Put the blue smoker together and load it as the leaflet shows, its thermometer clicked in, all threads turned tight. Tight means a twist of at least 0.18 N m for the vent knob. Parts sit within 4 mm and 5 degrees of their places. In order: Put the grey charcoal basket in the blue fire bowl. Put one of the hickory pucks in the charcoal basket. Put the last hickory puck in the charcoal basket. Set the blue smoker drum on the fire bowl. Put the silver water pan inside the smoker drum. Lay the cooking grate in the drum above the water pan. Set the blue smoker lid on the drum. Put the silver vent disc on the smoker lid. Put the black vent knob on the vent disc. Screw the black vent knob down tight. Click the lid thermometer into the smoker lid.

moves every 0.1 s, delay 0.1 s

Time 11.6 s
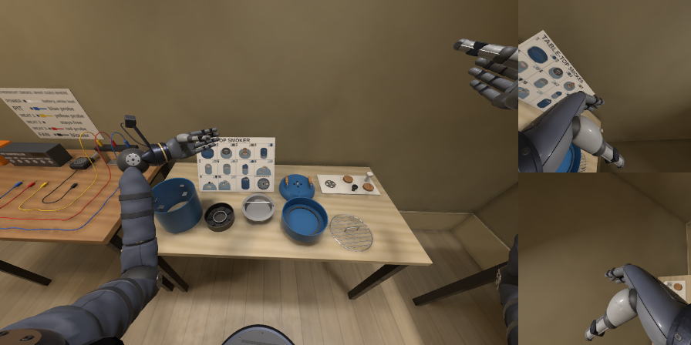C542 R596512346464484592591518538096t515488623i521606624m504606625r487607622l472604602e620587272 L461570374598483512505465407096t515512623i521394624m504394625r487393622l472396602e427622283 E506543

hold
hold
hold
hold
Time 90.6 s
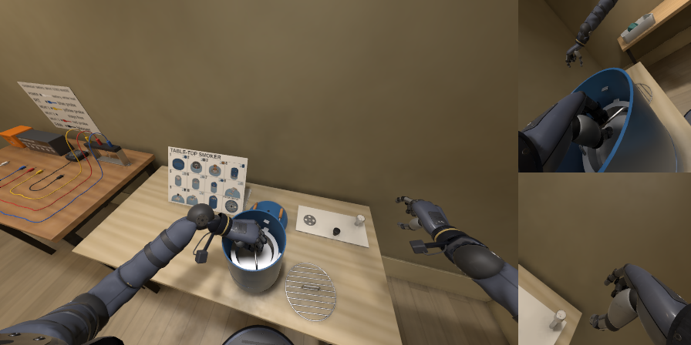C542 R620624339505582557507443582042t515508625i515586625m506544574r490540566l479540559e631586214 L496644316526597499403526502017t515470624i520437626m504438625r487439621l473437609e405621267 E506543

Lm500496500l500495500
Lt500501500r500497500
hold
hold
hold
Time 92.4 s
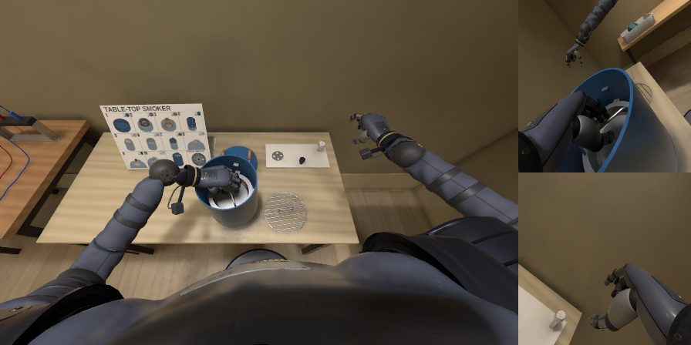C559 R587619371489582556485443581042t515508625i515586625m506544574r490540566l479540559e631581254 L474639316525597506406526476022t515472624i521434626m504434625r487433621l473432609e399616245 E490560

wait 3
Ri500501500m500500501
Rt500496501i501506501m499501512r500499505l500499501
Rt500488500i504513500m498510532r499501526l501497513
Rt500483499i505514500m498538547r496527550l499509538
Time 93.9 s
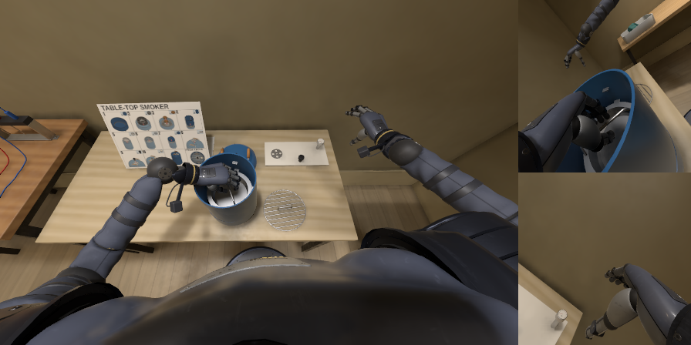C559 R584621369489582556485443581086t515496624i521598625m504595625r488597622l473588609e630583252 L474636316525597506406526476022t515472624i521434626m504434625r488433621l473432609e398615245 E490560

R466523467497497501500t500512500i500488500m500488500r500489500l500490500 L500466500
R458528460496497502500t500512500i500488500m500488500r500489500 L500463499e498495514
R455529457496497502500t500513500i500489500m500488500r500489500 L500462499
R454530457496496502500t500511500i500488500m500488500r500488500l499494499 L496464500500498499500
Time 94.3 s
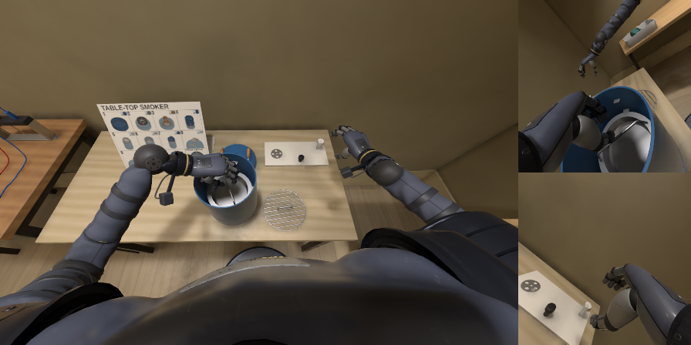C559 R567632353485585551483447583055t515512624i521583625m504582625r487583622l473578610e622595241 L474621316525597506406526476022t515472624i521434626m504434625r488433621l473432609e397613251 E490560

R455530457496496502500t500510500i500488500m500488500r500488500l500491500 L488467502501495499500
R455530457496497502500t500509500i500488500m500488500r500488500l500496500e473522471 L473475504502488498500
R455530457496497501500t500509500i500494500m500495500r500494500l500496500e471519470 L454487506504480497500
R455531457496496501500t500503500i500495500m500496500r500496500e467518469 L440497507506475496500e477491445
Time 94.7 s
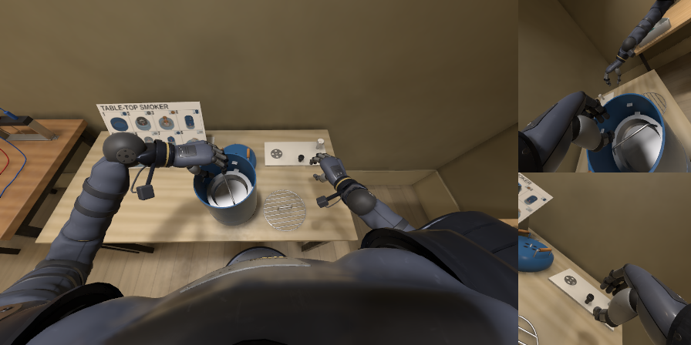C559 R548645334481587545480451585030t515524625i521569626m504569625r487569622l472571610e610605228 L462610318526596514413529461022t515472624i521434626m504434625r488433621l473432609e389609246 E490560

R455532457495496502500t500499500i500499500m500499500 L435503508506473496500e483492441
R458533460495497502500t500504499i500495499m500497499 L435505509506473497500e490493444
R464533465496497502500t500502500i500499500m500499500 L436507510506473497500e499496449
R473531474497497502500t500506499i500497500m500498500 L436508511506473497500e507501456
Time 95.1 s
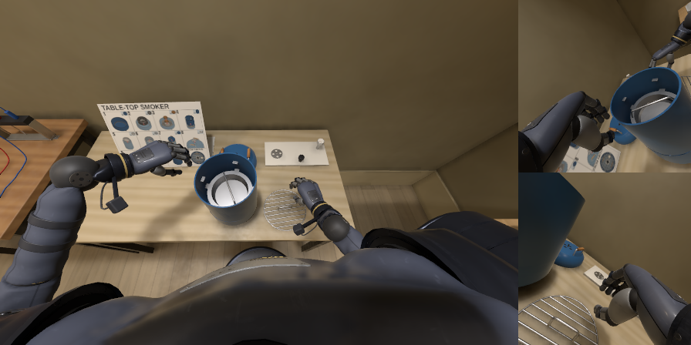C559 R530659317477589539477456587024t515527624i521566625m504566625r487568622l472569609e595611215 L435612322522592532436539434022t515472624i521434626m504434625r488433621l473432609e386606222 E490560

R483527484498498501500t500500501i500501500m500501500 L436509510506472497500e513505464
R492518492t500499500 L436509510506472497500e518509472
R498508497m500501500 L436510510506472496500e521513481
L436510511506473496500e523516489
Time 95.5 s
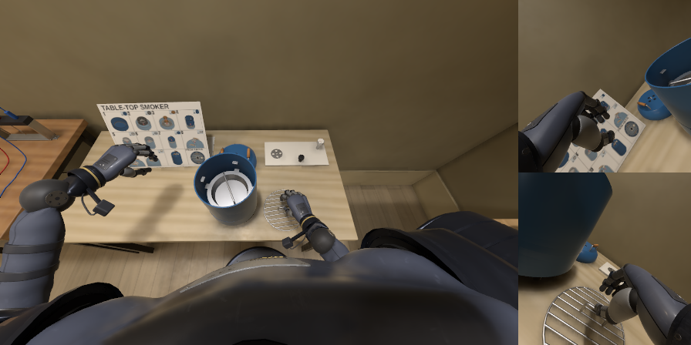C559 R525667312476590537476457587025t515527624i521566625m504567625r487568622l472569609e588612211 L407615327511588547469548418022t515472624i521434626m504434625r488433621l473432609e392609210 E490560

L436510511505473497500e524518498
L440509510505474497500
L447508509505476497500
L458506507504481498500
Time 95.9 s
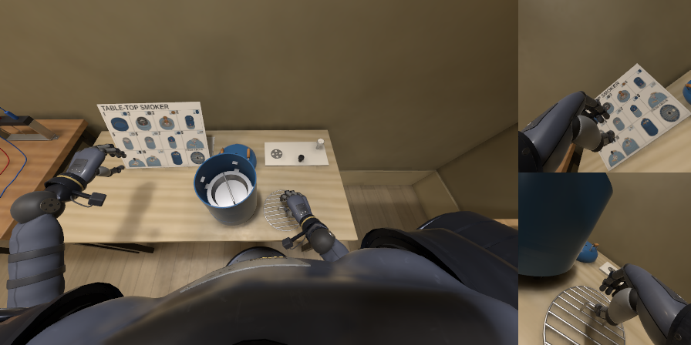C559 R526667312476590537476457587025t515527624i521566625m504567625r487568622l472569609e588612211 L381618331496583555503555417022t515472624i521434626m504434625r488433621l473432609e401616211 E490560

L470505505503486499500
L482503504502491499500
L493502502
hold
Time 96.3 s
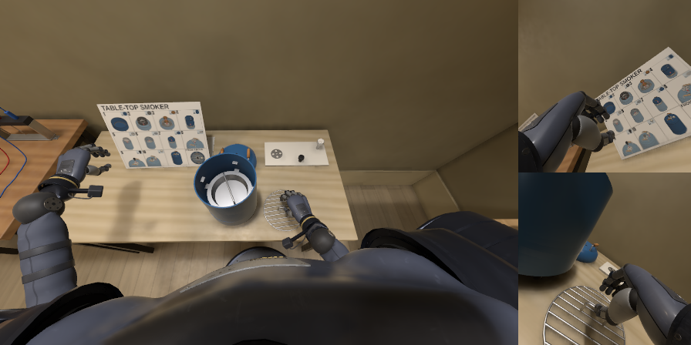C559 R526667312476590537476457587025t515527624i521566625m504567625r487568622l472569609e588612211 L372619332490582557515558420022t515472624i521434626m504434625r488433621l473432609e404619214 E490560

hold
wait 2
R500511500499499500500
R500522499
R500524500
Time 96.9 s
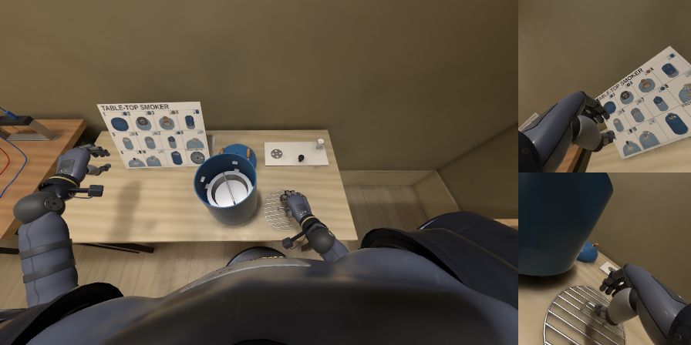C559 R526671312476590536475458587025t515527624i521566625m504567625r487568622l472569609e587613211 L372619332490582557515558420022t515472624i521434626m504434625r488433621l473432609e405619215 E490560

R500519500
R500510500
hold
hold
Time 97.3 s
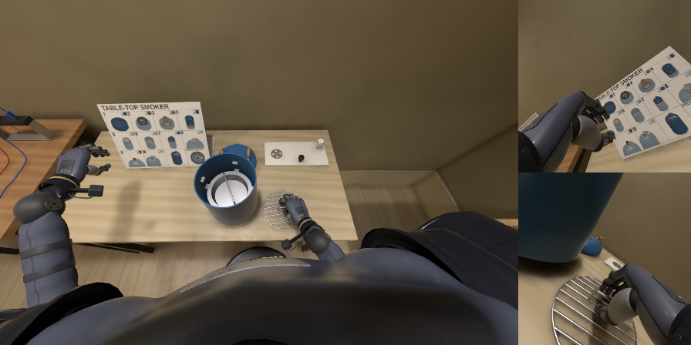C559 R526677312475590536475458587025t515527624i521566625m504567625r487568622l472569609e584615211 L372619332490582557515558420022t515472624i521434626m504434625r488433621l473432609e405619215 E490560

Rt500504500i500497500m500496500r500495500l500495500
Rt500505500i500496500m500495500r500494500
Ri500496500m500495500r500494500l500494500
Rt500504500i500496500m500495500r500494500l500494500
Rt500504500i500496500m500495500r500494500l500494500
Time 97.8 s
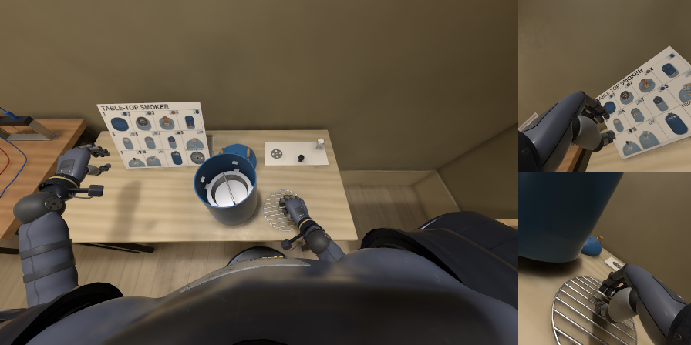C559 R526677312475590536475458587016t515531624i521563625m504562625r487562622l472563610e584615211 L372619332490582557515558420022t515472624i521434626m504434625r488433621l473432609e405619214 E490560

Ri500496500m500495500r500494500l501494500
Rt500504500i500496500m500495500r500494499l501494500
Rt500504500i500496500m500495500r500494499l500494500
Rt500504500i500495500m500495500r500496500
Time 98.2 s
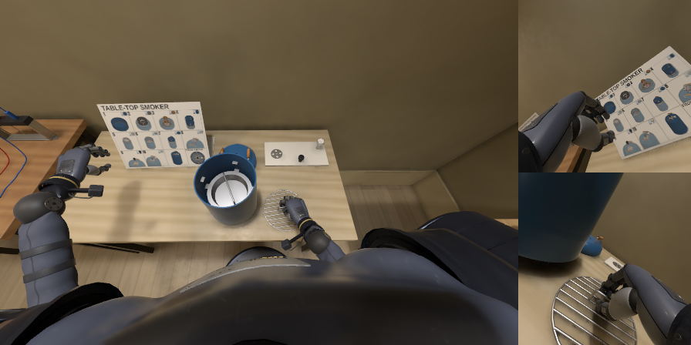C559 R526677312475590536475458587006t515535624i521558625m504556625r487554622l473556610e584615211 L372619332490582557515558420022t515472624i521434626m504434625r488433621l473432609e405619214 E490560

Rt500504500i500495500m500495500
R500499500t500504500i500495500
R500493500t500504500i500499500
R500485499t500502499i500498499r500496500l501496500
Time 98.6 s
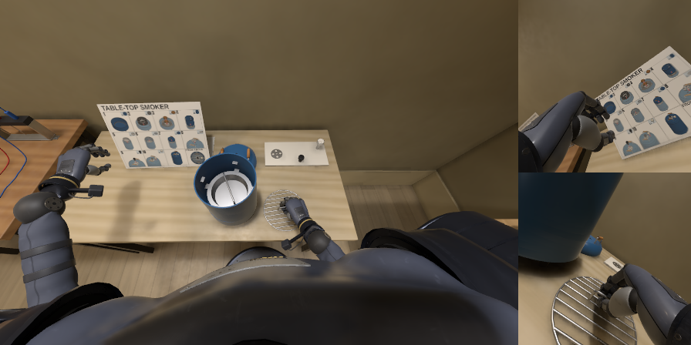C559 R526677312475590536475458587000t515540624i521553626m504550626r487551622l472553610e585614211 L372619332490582557515558420022t515472624i521434626m504434625r488433621l473432609e405619214 E490560

R500477500t501509497i500495498m500498499
R500474500t501516493i499492496m500496497
R500482500t502518492i499491496r501496498
Ri499491496m500496498
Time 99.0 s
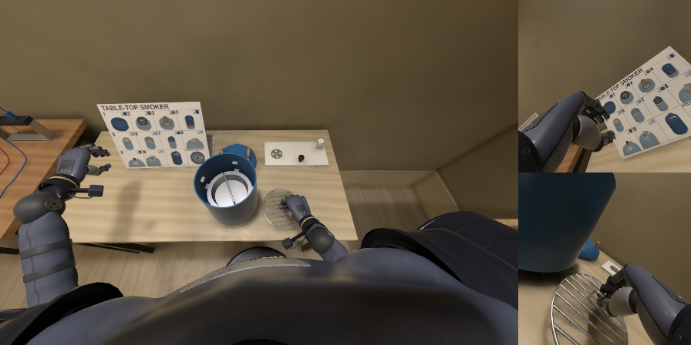C559 R526668312475590536475458587000t516542623i521552625m504548624r487548622l473549610e589612212 L372619332490582557515558420022t515472624i521434626m504434625r488433621l473432609e404619214 E490560

Rt501514494i499490497r501496498
Rr500498499
Ri500489496
Ri500489495
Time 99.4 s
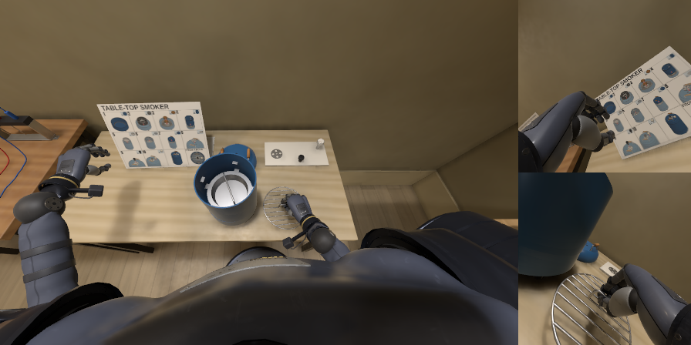C559 R526667312475590536475458587000t515543623i520552626m504547624r488546621l473549610e589612211 L372619332490582557515558420022t515472624i521434626m504434625r488433621l473432609e405619214 E490560

hold
hold
R500489506500496500500
R500476512501492500500t502515494i499491496
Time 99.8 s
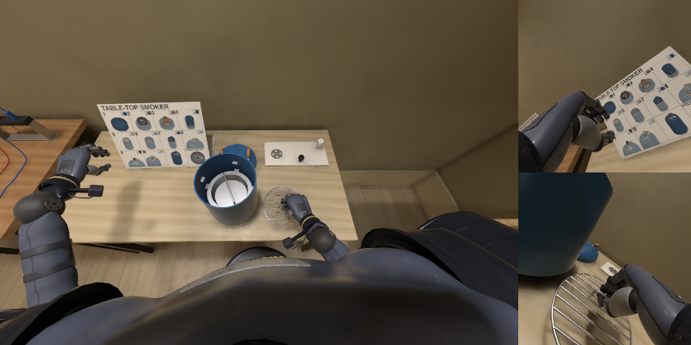C559 R526667312475590536475458587000t515543623i521551625m504547624r487546621l473549610e592612214 L372619332490582557515558420022t515472624i521434626m504434625r488433621l473432609e405619214 E490560

R501462520501487500500
R501452525501483500500
R503444527501480499500
R504442526502479499500
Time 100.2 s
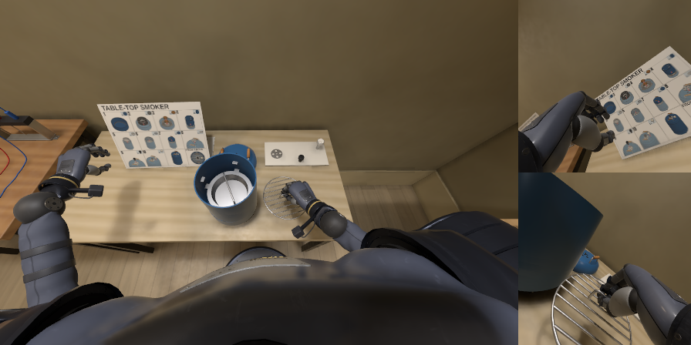C559 R525650321468589532457457579000t516543623i521552625m504547624r487546621l473549610e616602242 L372619332490582557515558420022t515472624i521434626m504434625r488433621l473432609e404619214 E490560

R502443523502479499500
R499446520501480499500e529436565
R495450516501482499500e516448549
R490453512501484500500e506464535
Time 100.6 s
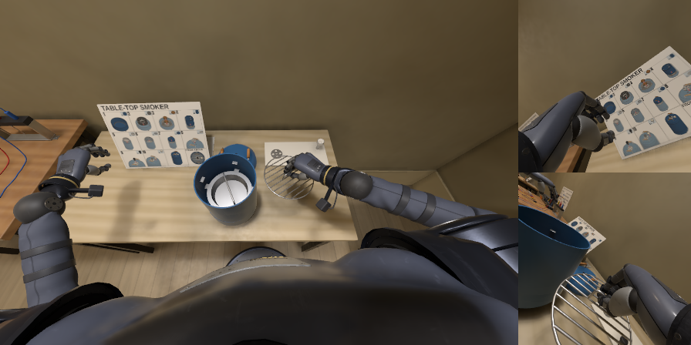C559 R525626330462590523434456562000t516543623i521552625m504547624r487546621l473549610e630578270 L372619332490582557515558420022t515472624i521434626m504434625r488433621l473432609e404619214 E490560

R485455508501484500500t501514495r501498499e500478528
R476453504501483500500e492494529
R467450499501481500500
R460450492501481500500r500499499
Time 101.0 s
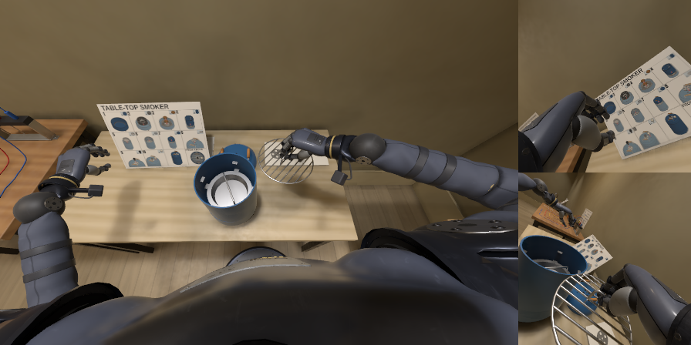C559 R517607333458590514421456543000t515543623i521552625m504547624r488546621l473549610e627574283 L372619332490582557515558420022t515472624i521434626m504434625r488433621l473432609e404619215 E490560

R456452487502482500500
R454456483502482500500
R454459480501483500500t502514494
R452464477501483500500
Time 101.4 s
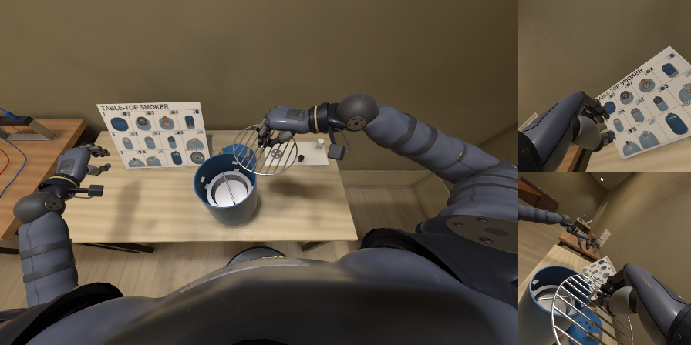C559 R498587326456590505412456519000t515543623i521552625m504547624r488546621l473549610e611581303 L372619332490582557515558420022t515472624i521434626m504434625r488433621l473432609e404619214 E490560

R451471474501482499500
R454491474502479499500
R459515477502475500500
R474539486502473500500t501514494
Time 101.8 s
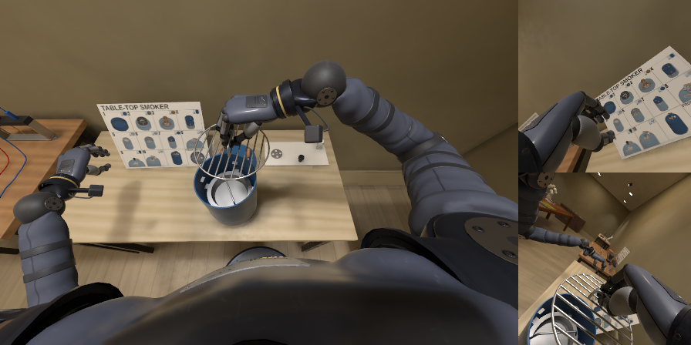C559 R478580315458590494410457491000t516544623i521552625m504547624r488546621l473549610e588584318 L372619332490582557515558420022t515472624i521434626m504434625r488433621l473432609e405619214 E490560

R489554496502474500500
R498556504502478500500
R501550508502481500500
R501538508501486499500
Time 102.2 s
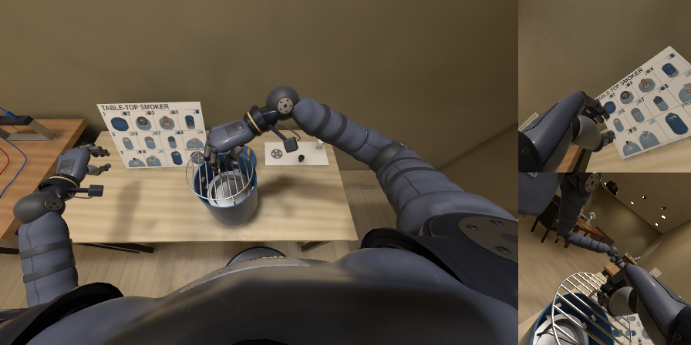C559 R473599313462591483417458462000t515544623i521552625m504547624r488546621l473549610e582592316 L372619332490582557515558420022t515472624i521434626m504434625r488433621l473432609e405619214 E490560

R500526506501490499500
R500513504501495500500
hold
R501500500
